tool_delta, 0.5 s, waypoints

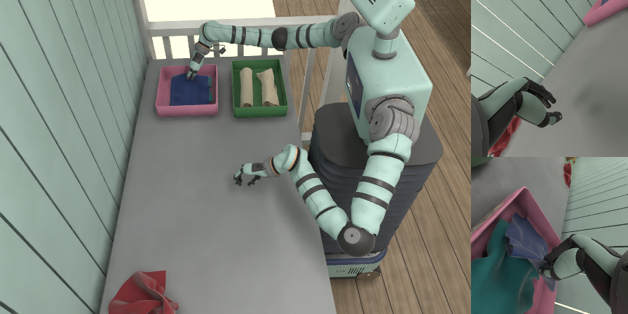R -202 971 1263, -38 91 17, -33 3 -94, 1, tips 13 29 105, 18 42 106, 3 43 105. L 13 986 726, -28 96 -1, 95 27 -12, 18, tips 13 -24 104, 18 -55 105, 3 -55 105. Base. Camera 1067, -1 76 65, 100 2 0

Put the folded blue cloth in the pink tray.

R496474516502499500499t500503499i500498499m500498499 L500500500500500500499t500500500i500500500m500500501 B500500500
